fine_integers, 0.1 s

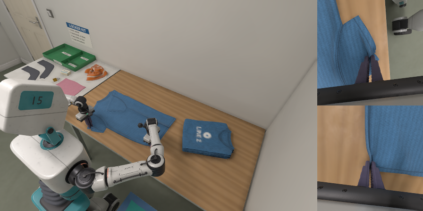R 512 -257 14, 1 0 -100, 100 3 1, 6. L 389 245 15, 0 0 -100, -100 -3 0, 7. Base. Camera -64 -680 1129, 60 39 -70, 56 -83 2
51189,-25687,1448,21869,22512,144,552,38886,24545,1469,22501,-21904,2,707,0,0,0

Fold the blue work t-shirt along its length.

51262,-25756,1148,21875,22519,8,52,39026,24531,1269,22518,-21914,-13,207,5,0,0
